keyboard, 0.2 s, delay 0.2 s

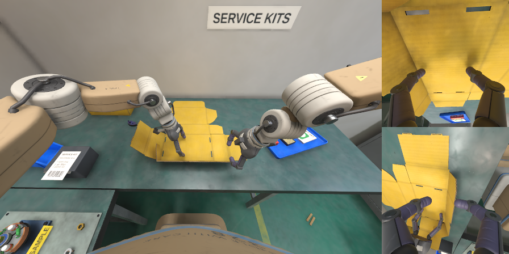R 148 432 250, -24 94 24, -1 24 -97, 42, tips 0 -34 135, 0 24 130. L -36 506 337, 31 95 -1, 2 0 100, 84, tips 0 51 146, 0 -50 147. Base. Head 0 48. Camera 1334, 0 75 66, 100 0 0

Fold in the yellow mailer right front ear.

R> d3 f5 s12 x14 thumb 0 3 0 L> f4
